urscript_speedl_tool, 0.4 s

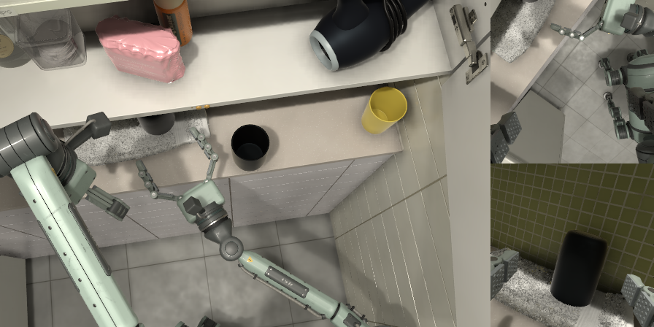R -148 956 290, -54 -7 84, 84 -4 54, 113. L -232 741 151, 0 100 0, 87 0 -49, 116. Camera 1048, 1 97 26, 100 -1 0

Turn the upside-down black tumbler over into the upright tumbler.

speedl(in_tool([-0.024, 0.017, 0.007, -0.25, -0.13, 0.07]), a=5) # right
rq_move(7) # right
speedl(in_tool([0.000, 0.000, 0.000, 0.00, 0.00, 0.00]), a=5) # left
rq_move(0) # left
